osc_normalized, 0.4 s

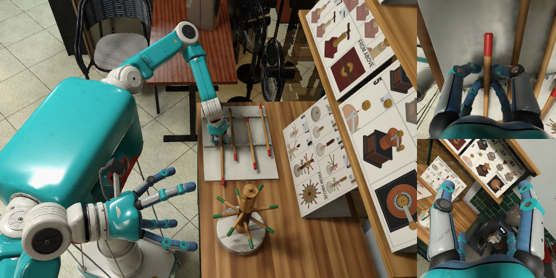R 421 -203 1489, 78 58 -24, 58 -81 -8, 126, tips 0 -73 123, 72 0 123, 0 72 123, -72 0 123. L 340 435 877, 17 15 -97, 40 89 21, 30, tips 0 22 123, 22 0 123, 0 -21 123, -23 0 123. Base. Camera 543 -460 2054, -17 59 -79, 95 31 2

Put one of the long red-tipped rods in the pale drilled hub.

[0.000, 0.000, 0.000, 0.000, 0.000, 0.000, -1.00, 0.000, 0.000, 0.000, 0.000, 0.000, 0.000, 0.000, 0.000, 0.000, 0.000, 0.000, 0.000, 0.008, -0.003, -0.001, 0.000, 0.000, 0.000, 0.76, 0.000, -0.042, 0.000, -0.040, 0.000, 0.000, 0.000, 0.040, -0.001, 0.044, 0.000, 0.001, 0.000, 0.000, 0.000]
